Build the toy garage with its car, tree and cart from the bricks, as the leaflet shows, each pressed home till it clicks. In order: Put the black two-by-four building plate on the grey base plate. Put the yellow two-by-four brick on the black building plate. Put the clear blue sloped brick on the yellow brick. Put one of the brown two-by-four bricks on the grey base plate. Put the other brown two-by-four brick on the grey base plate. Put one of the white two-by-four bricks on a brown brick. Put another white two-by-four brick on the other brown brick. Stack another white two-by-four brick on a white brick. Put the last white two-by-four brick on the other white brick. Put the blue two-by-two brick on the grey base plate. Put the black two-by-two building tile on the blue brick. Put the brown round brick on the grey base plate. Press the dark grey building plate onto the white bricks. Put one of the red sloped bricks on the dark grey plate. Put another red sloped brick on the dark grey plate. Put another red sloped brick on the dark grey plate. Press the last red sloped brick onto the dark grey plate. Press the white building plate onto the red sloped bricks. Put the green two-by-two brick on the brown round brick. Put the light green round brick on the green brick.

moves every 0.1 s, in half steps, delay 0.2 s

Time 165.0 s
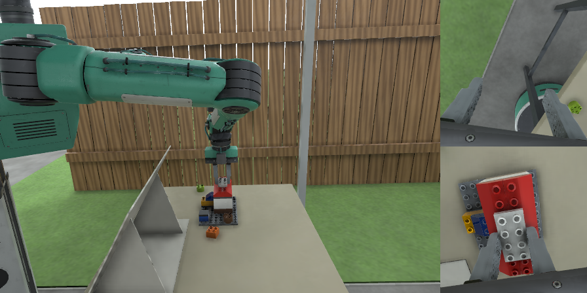C517 R496608490500600500600500498032e505515406 L494580583500600500522500403073e403501588

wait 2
R498508499
R496502498500500500510
R496500498
hold
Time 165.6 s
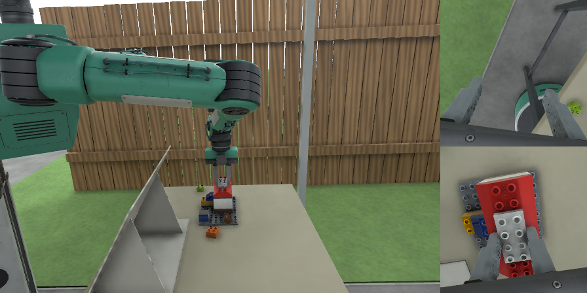C517 R496608490500600500600500498031e505515406 L494581583499600500522500403073e403501587

hold
R499494497
R499484497
R499474497
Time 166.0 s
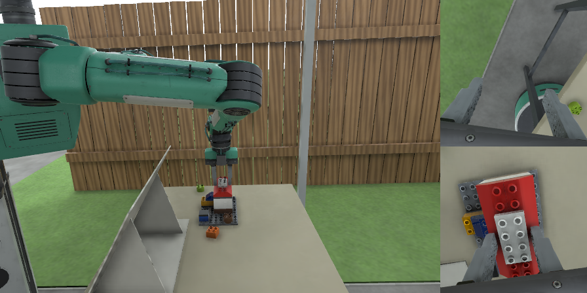C517 R496608490500600500600500498041e505515406 L494581583499600500522500403073e403501588

R498472499
R498478499500500500460
R498486499
hold
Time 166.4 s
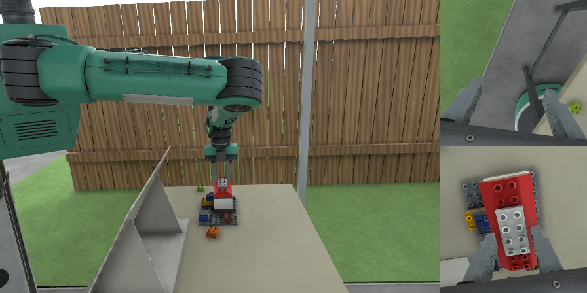C517 R496604490500600500600500498041e505513405 L494581583499600500522500403073e403501588

R498502499
R498504499
R497506497
R499506497
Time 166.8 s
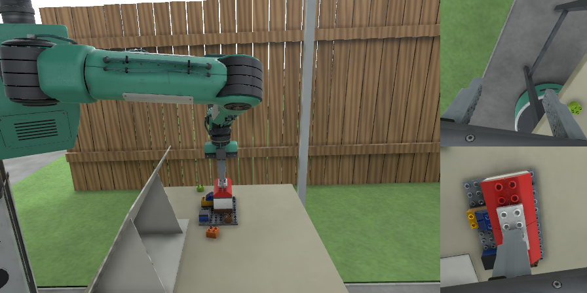C517 R496603490500600500600500498000e505512405 L494581583499600500522500403073e403501588

R499512497
R498514499
R496514498
R497516497
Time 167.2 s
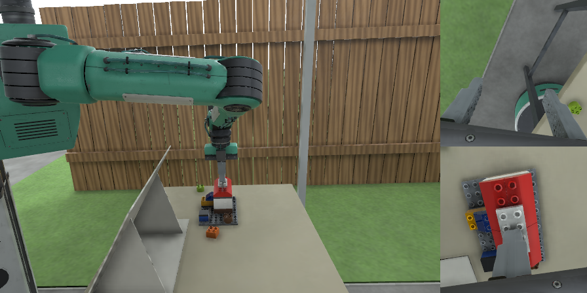C517 R496605490500600500600500498000e505514405 L494581583499600500522500403073e403501588

R497520497
R497524497
hold
hold
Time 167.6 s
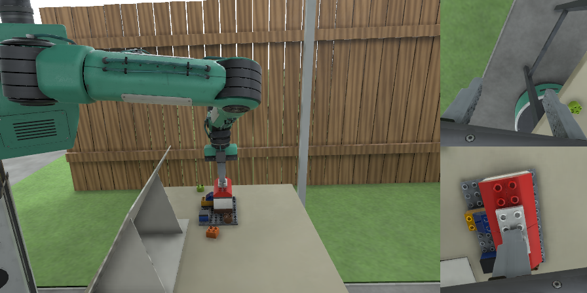C517 R496606490500600500600500498000e505514405 L494581583500600500522500403073e403501587

R497510497500500500500
R498498499
R498484499
R496470498e502478501
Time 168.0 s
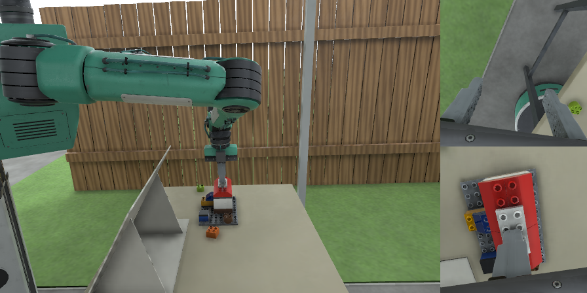C517 R496606490500600500600500498000e505514405 L494581583499600500522500403073e404502587

R488462502e502476501
R476464510
R451482525500496500500
R425502538500494500500
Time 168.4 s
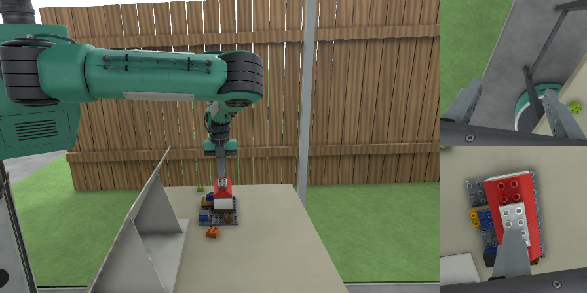C517 R495600491500600500600500498000e505510405 L494581583499600500522500402073e403501588

R404520549500494500500
R392528555500494500540
R387532557500492500540e477530592
R389534558502492501540e469534595
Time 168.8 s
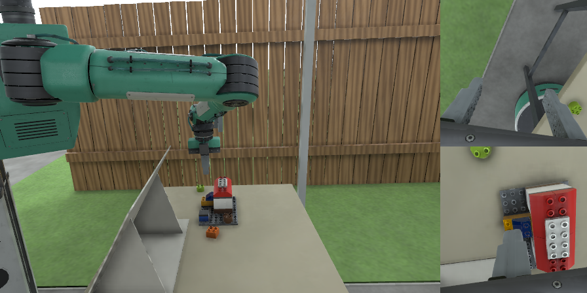C517 R476602501500600500600500502000e503514419 L494581583499600500522500403073e403501588

R389534558502492501526e463536593
R389534558502494501500e456538594
R387534557500494500500
R389532558500492500500
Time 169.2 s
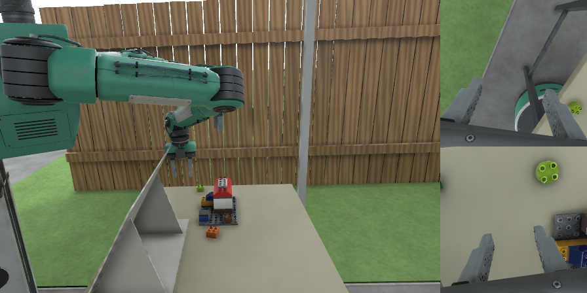C517 R453610513500600500600500508048e496520439 L494581583499600500522500403073e403501588

R395530554502492501500
R407528546502494501500
R435526531
R460526518500498500500
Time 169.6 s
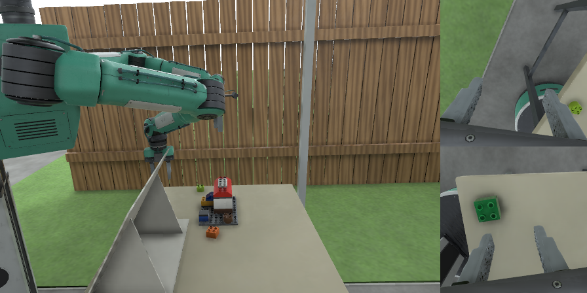C517 R433616524500600500599500512048e486526453 L494581584499600500522500403073e403501588

R482520506
R494514500
R501506498
hold
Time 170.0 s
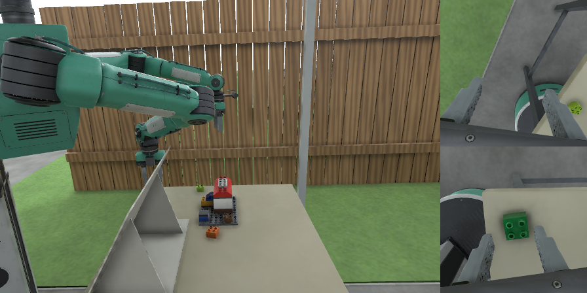C517 R426621527500600499599500513048e479532460 L494581583499600500522500403073e403501588

hold
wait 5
R502510494500502500500
R505524493501504498500
R502530494503504499500
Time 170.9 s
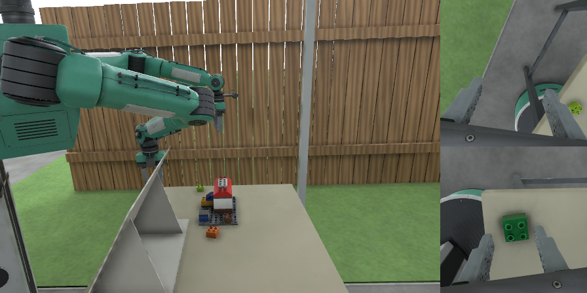C517 R426622528500600500599500513048e479532460 L494581583499600500522500403073e403501588

R499528497502504501500
R501518498
R501510498500500500460
R499504497500500500460
